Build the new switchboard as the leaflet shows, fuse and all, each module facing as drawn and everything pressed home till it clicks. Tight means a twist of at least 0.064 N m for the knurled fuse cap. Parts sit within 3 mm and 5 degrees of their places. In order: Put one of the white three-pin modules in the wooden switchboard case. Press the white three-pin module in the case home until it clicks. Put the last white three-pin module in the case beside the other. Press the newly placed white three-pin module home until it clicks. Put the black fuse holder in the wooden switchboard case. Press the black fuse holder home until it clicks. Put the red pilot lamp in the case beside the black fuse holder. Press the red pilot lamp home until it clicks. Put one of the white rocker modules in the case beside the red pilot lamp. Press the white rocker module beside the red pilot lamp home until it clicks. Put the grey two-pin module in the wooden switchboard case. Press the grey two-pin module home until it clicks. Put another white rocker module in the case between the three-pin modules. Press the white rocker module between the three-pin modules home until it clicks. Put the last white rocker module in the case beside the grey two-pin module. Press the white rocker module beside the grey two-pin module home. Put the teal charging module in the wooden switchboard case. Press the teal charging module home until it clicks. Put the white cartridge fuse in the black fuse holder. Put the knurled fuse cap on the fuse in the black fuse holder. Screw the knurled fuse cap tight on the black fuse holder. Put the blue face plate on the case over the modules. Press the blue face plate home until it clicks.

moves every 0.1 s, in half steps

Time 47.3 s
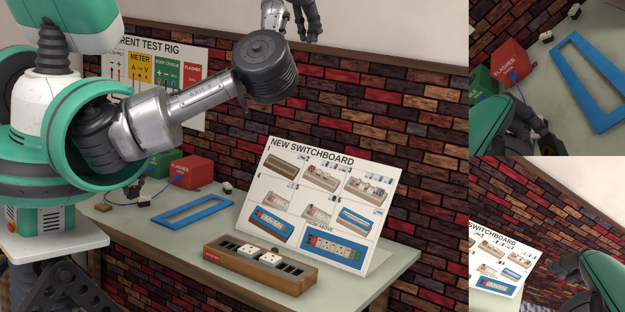C518 R531538570500600500580501560096t515488623i521606624m504606625r487607622l472604602e516541489 L438662655500600500442501419025t515483624i514429625m507456566r490459558l479459553e345577638

L561446451m500500497l500499498
L577474438m500499497r499499498l500499498e559558525
L584492435e582568527
L587500431
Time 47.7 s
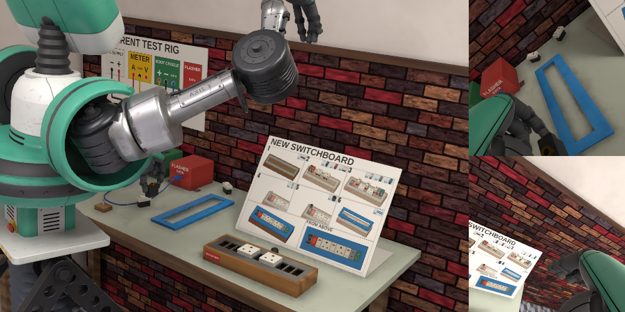C518 R531538570500600500580501560096t515488623i521606624m504606625r487607622l472604602e516541489 L455657642500600500441500419025t515483624i514429625m507455563r490458556l478458551e356587643

L586502430t500481496r500498499
L584500431
L585498432
L584500431e608548488
